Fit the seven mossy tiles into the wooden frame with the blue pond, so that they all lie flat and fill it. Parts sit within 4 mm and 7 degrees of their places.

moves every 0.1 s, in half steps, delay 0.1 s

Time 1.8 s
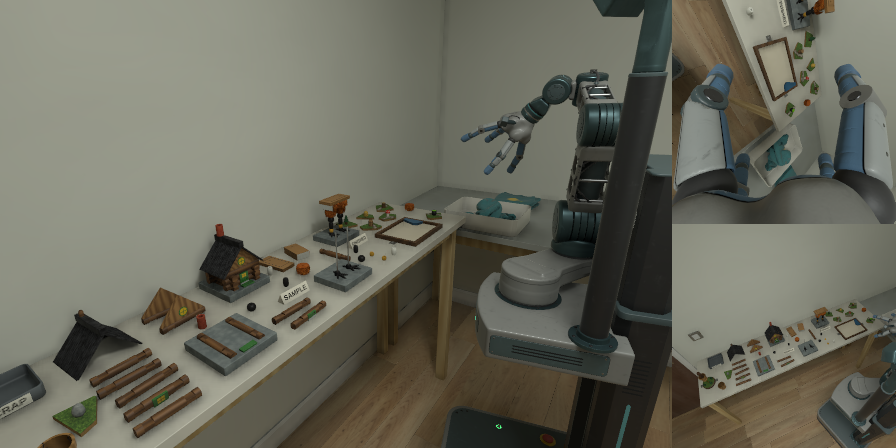C520 R622555565451573548530462588160t500407658i593500658m500593658r407500658e651526476

hold
B498500505
B493500518
B487500535
R501500498 B482499551
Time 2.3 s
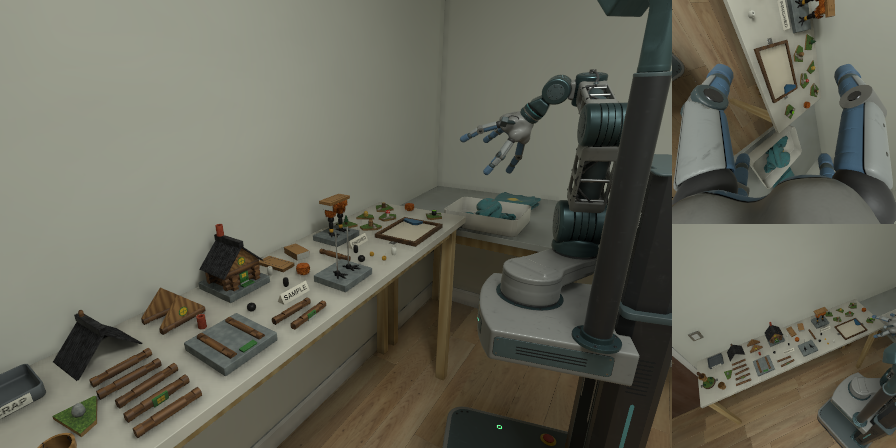C520 R620555564450573546527462589160t500407658i593500658m500593658r407500658e652526476

B478499561
R498500499 B475498566
B475498566
B477499561
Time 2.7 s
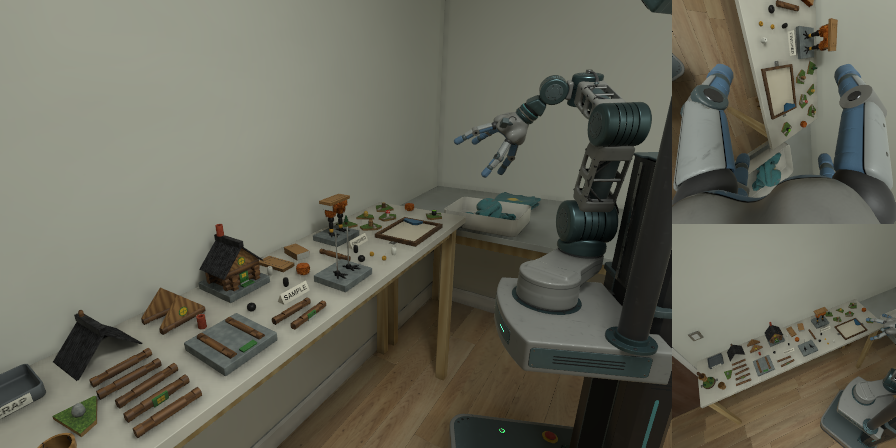C520 R612555556442573536510462592160t500407658i593500658m500593658r407500658e659526476

B480499550
B485499538
B492500522
R499500502 B499500508
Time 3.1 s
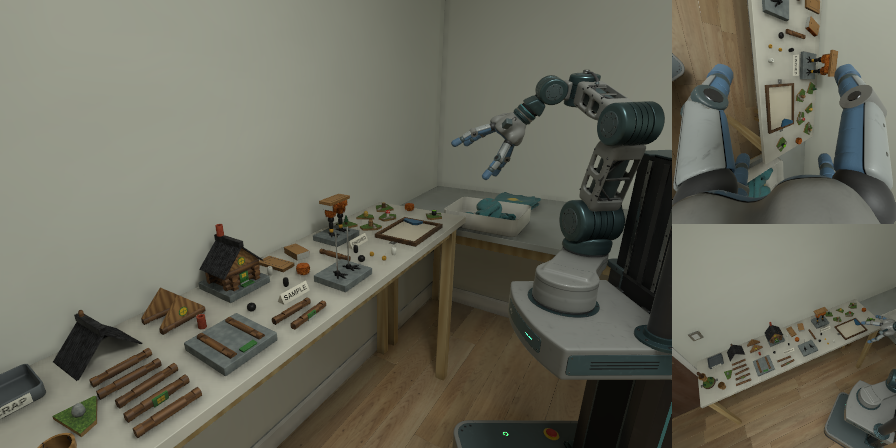C520 R607555550438573527497462593160t500407658i593500658m500593658r407500658e666526477

B507500507
B516500516
B525500529
B533501539
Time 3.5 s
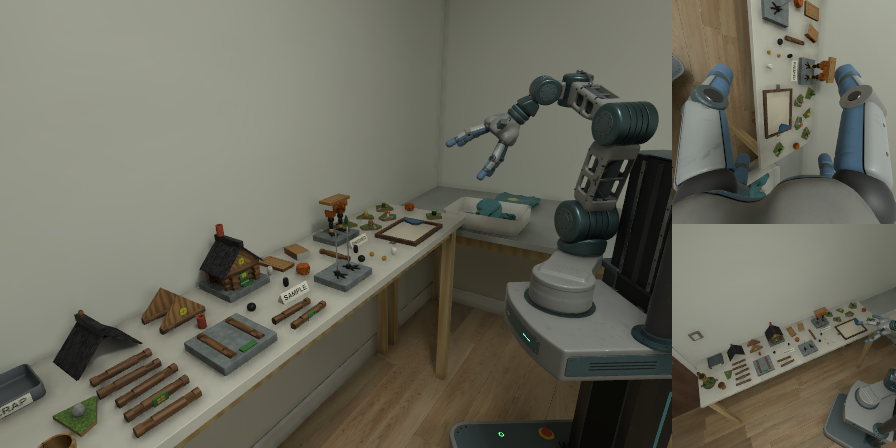C520 R600555549437573525494462592160t500407658i593500658m500593658r407500658e663526477

R496500499 B540502549
B547502555
B554503560
B559503566
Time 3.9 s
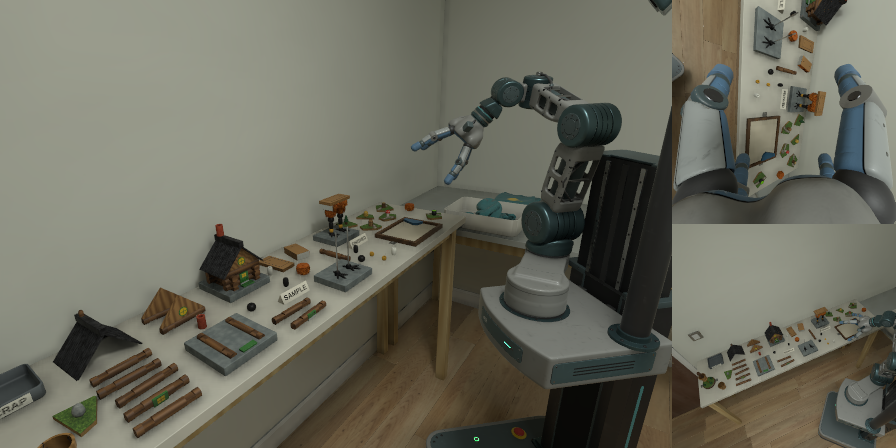C520 R569555539434573516480462590160t500407658i593500658m500593658r407500658e644526478

B563504572
B566505576
B568505579
B569505578
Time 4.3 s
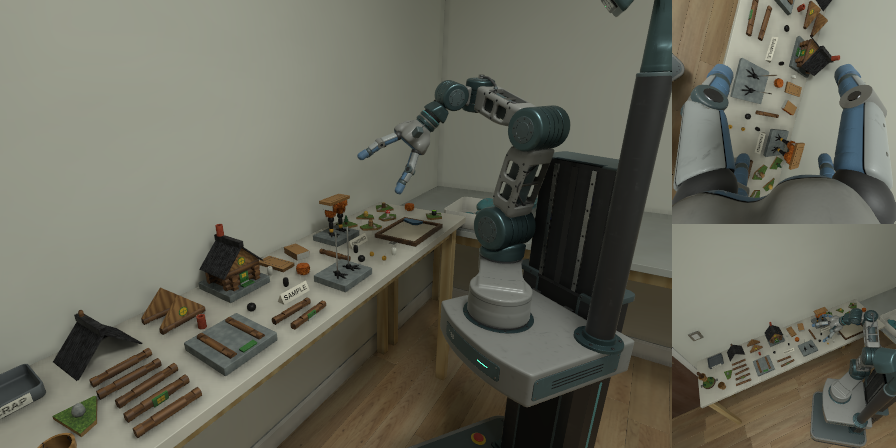C520 R526555517432573500460462584160t500407658i593500658m500593658r407500658e613526474

R501500498 B570505577
B569505577
B566505574
B562505570
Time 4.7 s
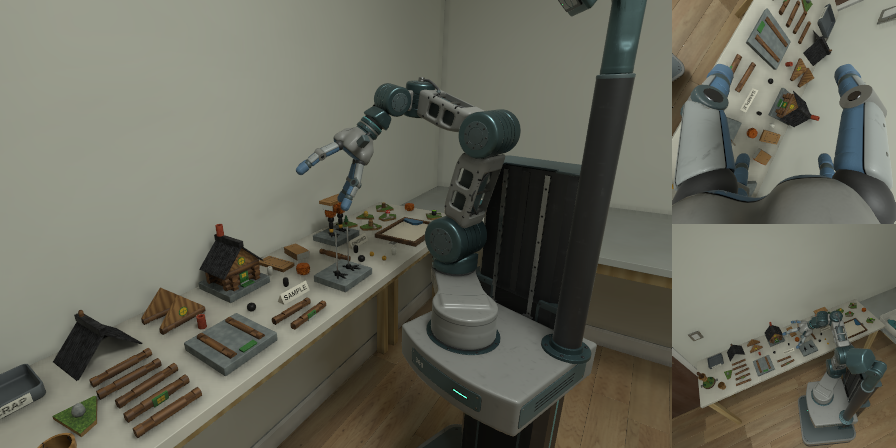C520 R487556483434573484441462572160t500407658i593500658m500593658r407500658e582526462

B558504564
B553504557
B546503550
B539503543
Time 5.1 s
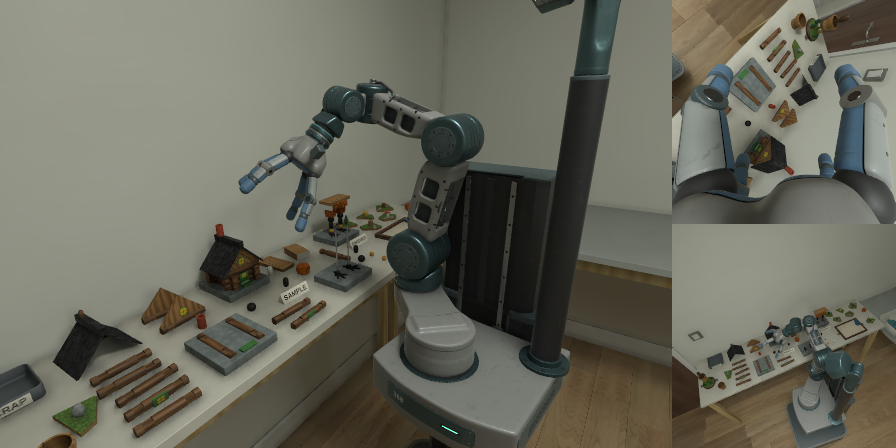C520 R462556448438573472428462559160t500407658i593500658m500593658r407500658e558526446

B532502533
B524502524
R501498503 B515501514
R502498505 B506501507
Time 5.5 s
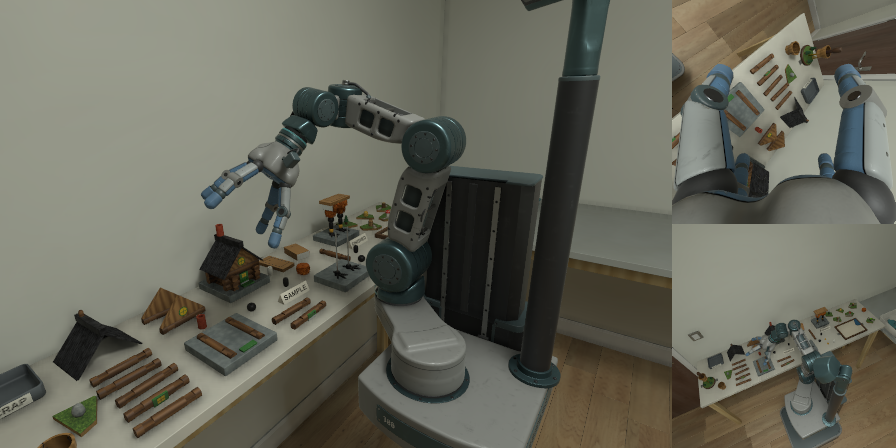C520 R451556429441573466423462552160t500407658i593500658m500593658r407500658e546526435

hold
hold
hold
hold
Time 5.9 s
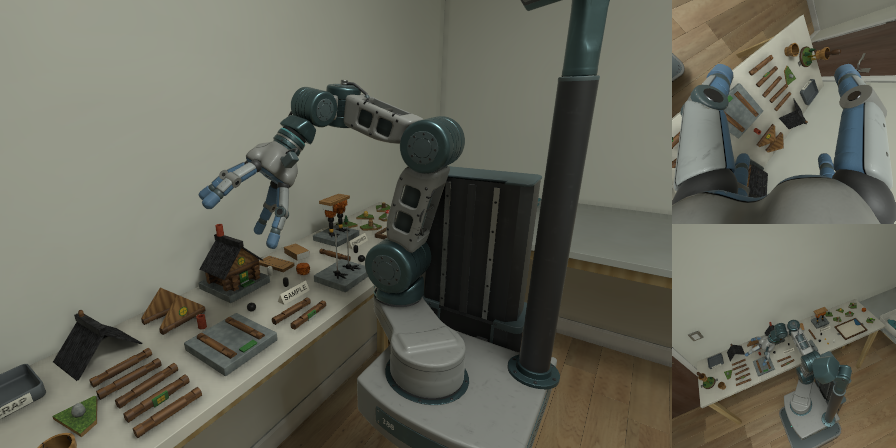C520 R451555429441573466423462552160t500407658i593500658m500593658r407500658e545526434

hold
hold
hold
hold
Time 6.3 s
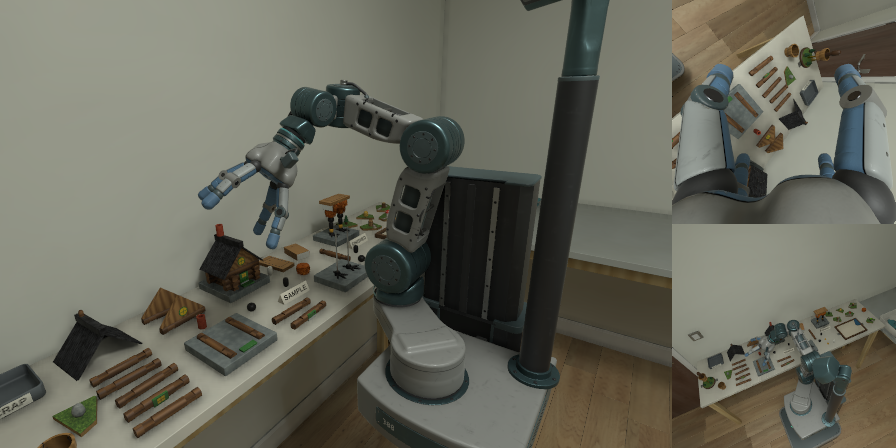C520 R451555429441573465423462551160t500407658i593500658m500593658r407500658e545526434

R493506495t500504500i496500500m500496500r504500500 B500500500
R484512490503500499500t500512500i488500500m500488500r512500500
R473518486503500497500e494502500
R465524481506500496500t500511500i489500500m500489500r511500500e489504500
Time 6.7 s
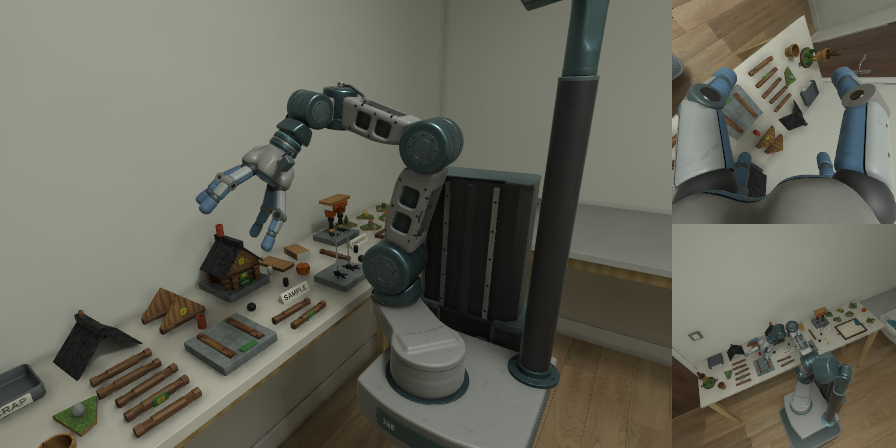C520 R449557427442574466422462551153t500414658i586500658m500586658r414500658e544526433

R458530476513500494500t500511499i490500499m500490499r510500499
R451536471520502492500t500511500i489500500m500489500r511500500
R445540469524504494500t500511500i489500500m500489500r511500500
R447540470527506497500t500512500i489500500m500489500r512500500
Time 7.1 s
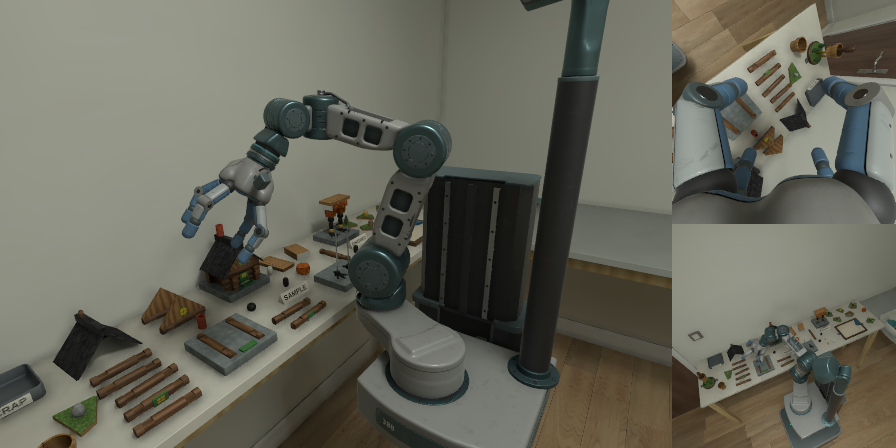C520 R440564423446580474421461547127t500428657i574500658m500574658r426500658e540527432

R448540468527506501500t500512500i489500500m500489500r511500500
R448540466528506504500t500511500i489500500m500489500r511500500
R450540469528506506500t500512500i489500500m500489500r511500500
R450540469526506505500t500512500i489500500m500489500r512500500
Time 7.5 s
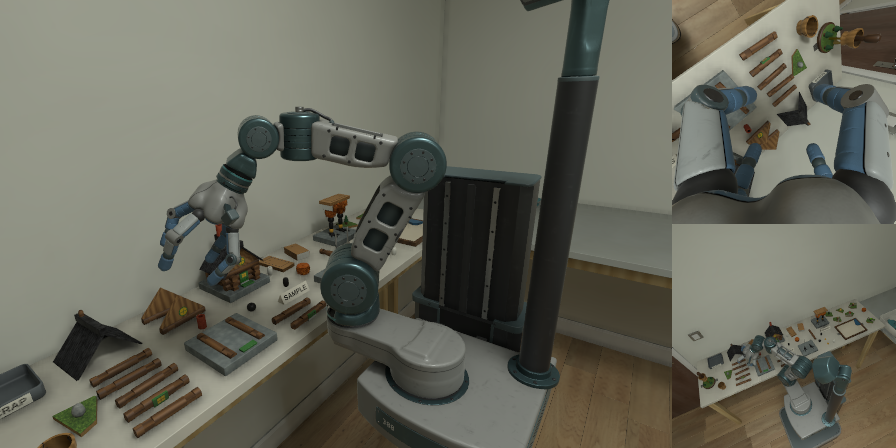C520 R428573417445583490422453542100t500442658i561500658m500561658r439500658e535531423

R451540471520504503500t500512500i488500500m500488500r512500500
R449542471516502502500t500512500i488500500m500488500r512500500
R446542472511498500500t500512500i488500500m500488500r512500500
R446542472t500513500i487500500m500487500r513500500
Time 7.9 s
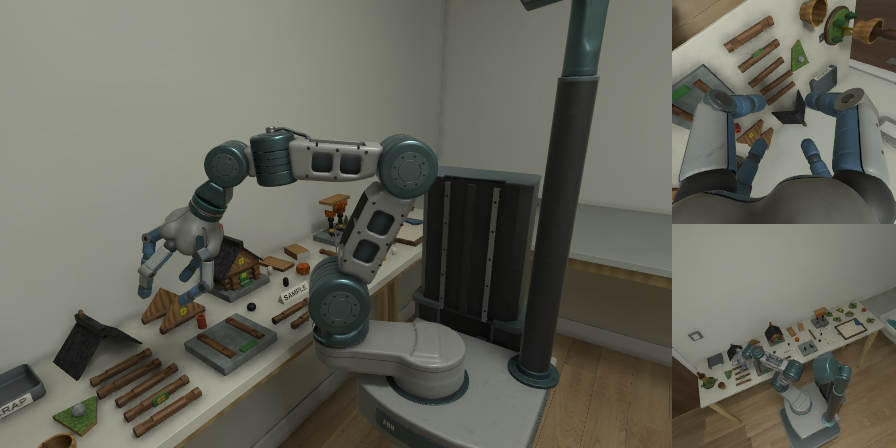C520 R418581411444583502423447536072t500457658i548500658m500548658r452500658e528531413

R446540474499496496500t500513500i487500500m500487500r513500500
R446540472500496489500t500508500i487500500m500487500r513500500
R445540471499496480500t500506500i488500500m500488500r511500500
R443542470499496474500i494500500m500494500r506500500
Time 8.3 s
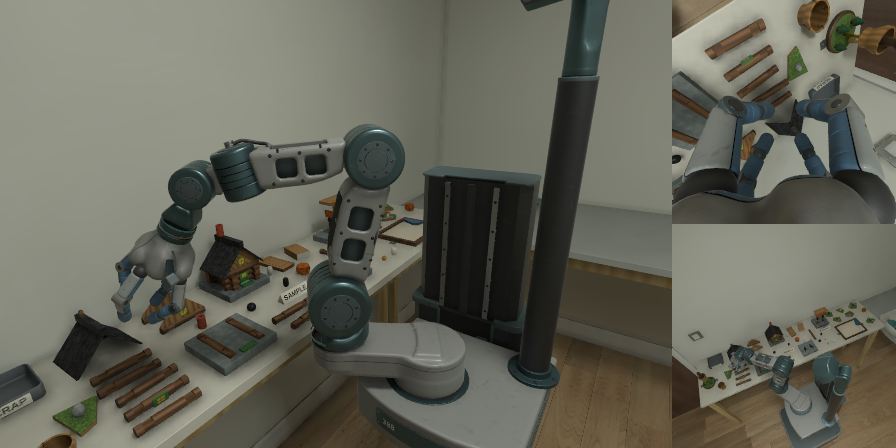C520 R407590405449586501419452534044t500470658i533500658m500533658r467500658e514526410

R444542473498496470500t500502499i498500499m500498499r502500499
R444542473500496466500t500505498i493500497m500493497r507500497
R445540471500496464500t500501500i498500500m500498500r502500500
R445542471502496467500
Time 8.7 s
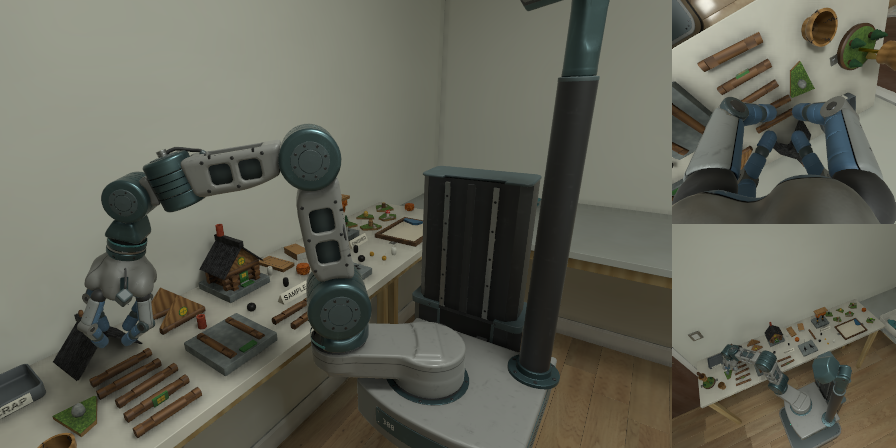C520 R396599399471596499409473532033t500475657i527500657m500527657r473500657e489524406

R444544473501496468500t500498501i501500501m500501501
R446544474502498471500
R452544474502498477500
R458540476501498485500
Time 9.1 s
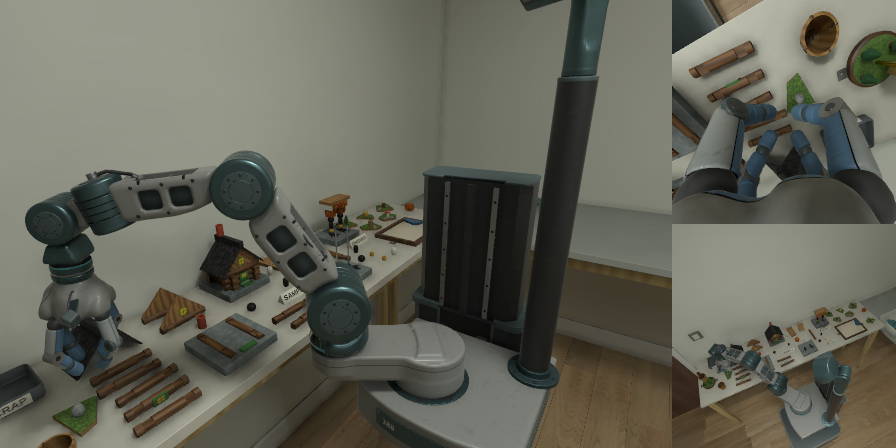C520 R385608394494600500405494530035t500473658i527500657m500527657r473500658e463533401

R466532481499498491500
R473528488
R482522491500500500500
R489516494
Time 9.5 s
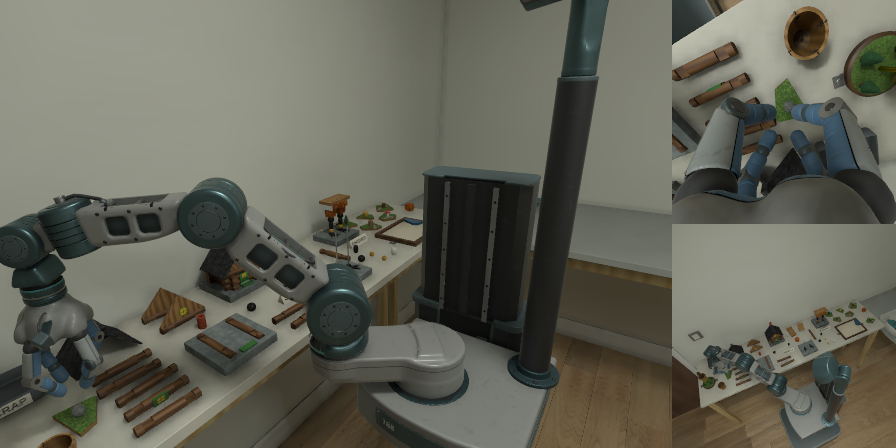C520 R379615390501600500404501529035t500473658i527500657m500527657r473500658e451543398

R495512496
R496510499
hold
hold
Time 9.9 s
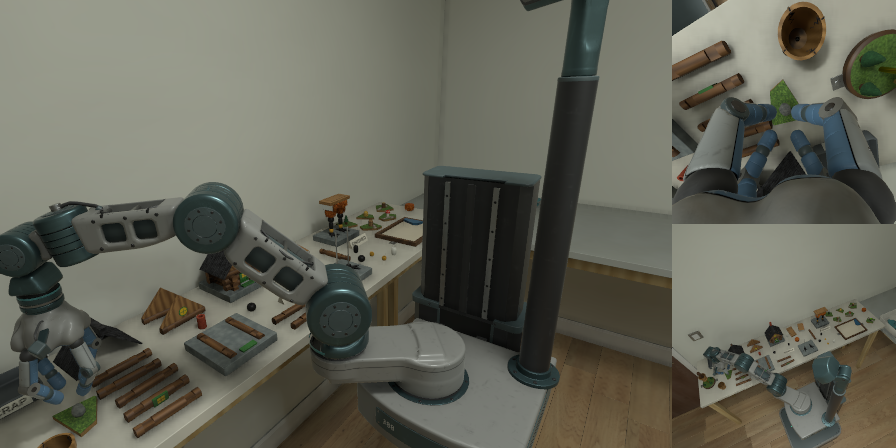C520 R378618390500600500404500528035t500473658i527500657m500527657r473500658e449545397

hold
R499520502
R497542503
R497556503
R497554501
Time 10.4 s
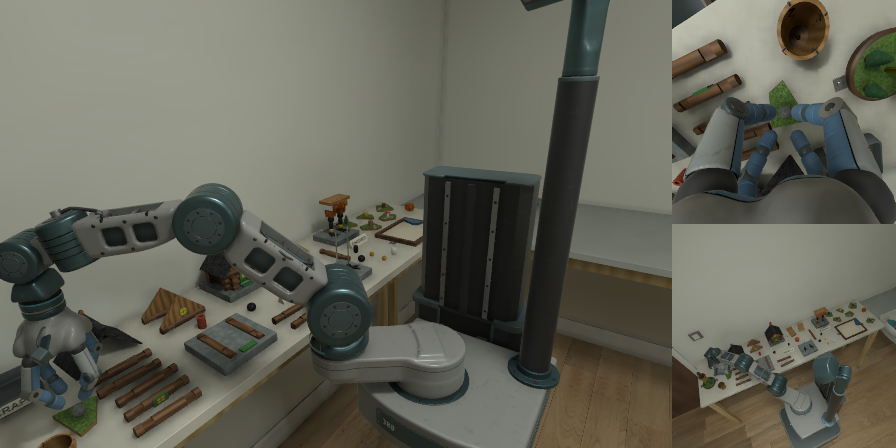C520 R377622390500600500404500528035t500473658i527500657m500527657r473500658e448546397

R500542500
R500528500
R500514500
hold
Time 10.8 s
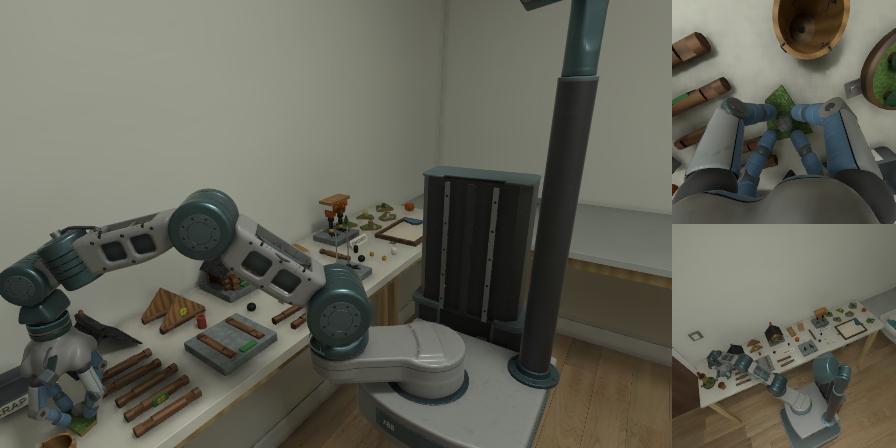C520 R377631390500600500404500529035t500473658i527500657m500527657r473500658e447548397

hold
R501502498t500505500i495500500m500495500r505500500
hold
Rt500505500i495500500m500495500r505500500
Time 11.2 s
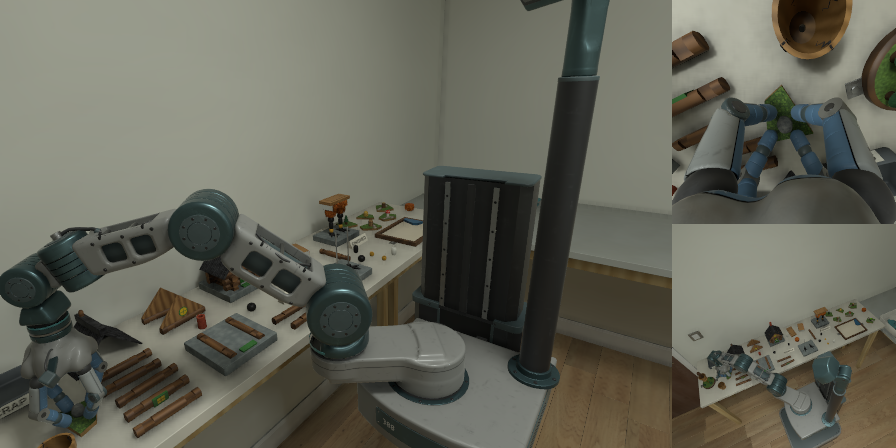C520 R377631390500600500404500529031t500475658i525500657m500525657r475500658e447548397

Rt500505500i495500500m500495500r505500500
Rt500505500i495500500m500495500r505500500
Rt500505500i495500500m500499500r505500500
Ri495500500m500501500r505500500
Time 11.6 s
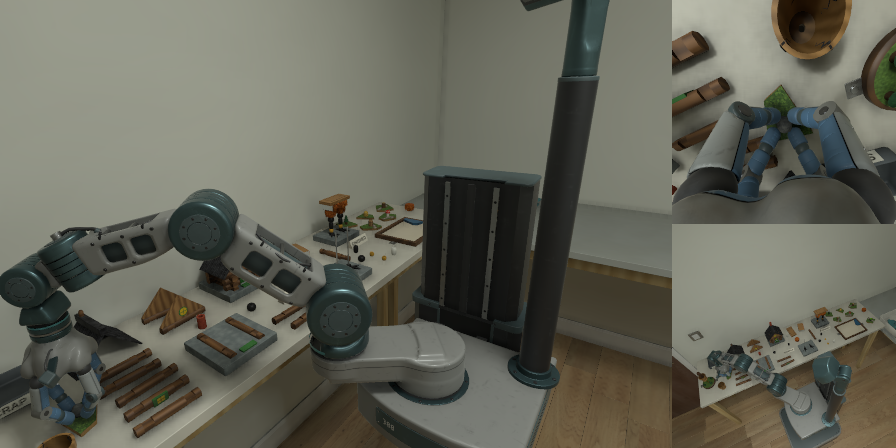C520 R377631390500600500404500529020t500481658i519500658m500520658r481500658e447548397

Rt500499500i499500500r505500500
R500502500t500499500r506500500
Rt500505498i493500497m500491497r506500497
Rt500511495i485500492m500485493r513500492
R501492498t500514493i479500489m500480490r518500489
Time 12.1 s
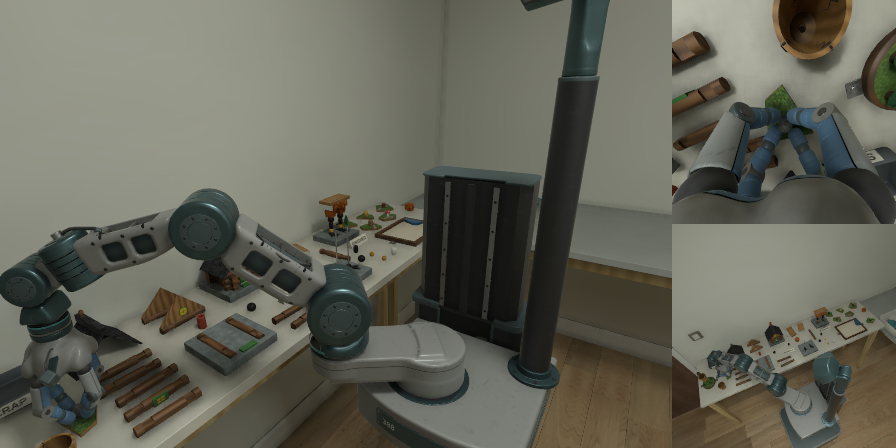C520 R377631390500600500404500529021t500482658i519500658m500521658r484500658e447548397

R506470496t500512494
R520442492500490500500r516500491
R537420486500474500500t500507497i486500493m500487494r511500494
R552410481500456500500
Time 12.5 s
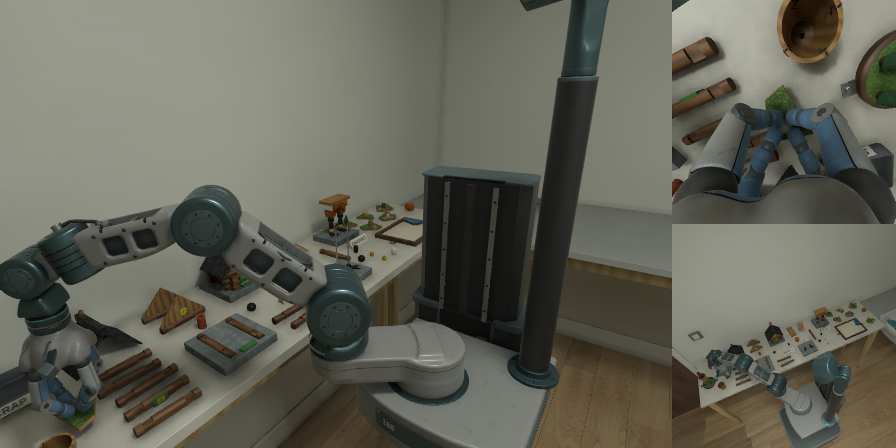C520 R379625389500600500403500526017t500484657i517500658m500520657r486500657e449545397

R562410476501442498500t500508496i484500492m500485492r512500493e559452507
R567414475501434498500t500510495i482500491m500483491r514500492
R564420477501432498500t500511494i481500490m500481490r516500491
R562426476501430498500
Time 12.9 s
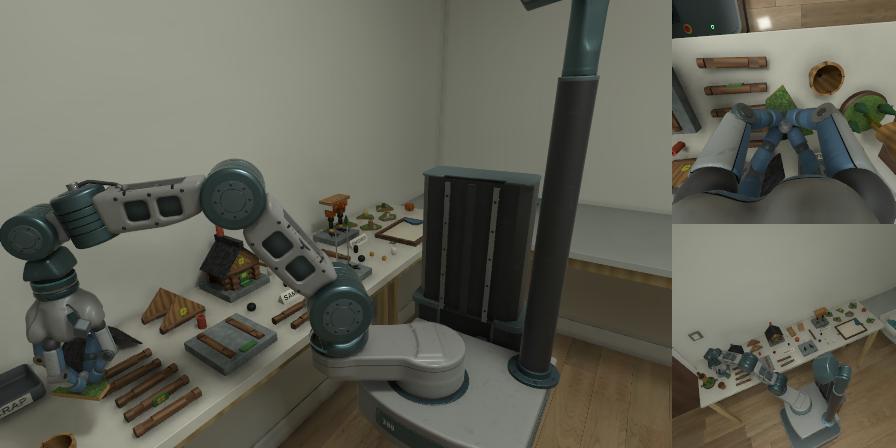C520 R390607385499600500401499489017t500484657i517500658m500520657r485500657e461535398

R560430475501430498500
R562430476501430498500
R565428475501430498500
R567424474501432498500
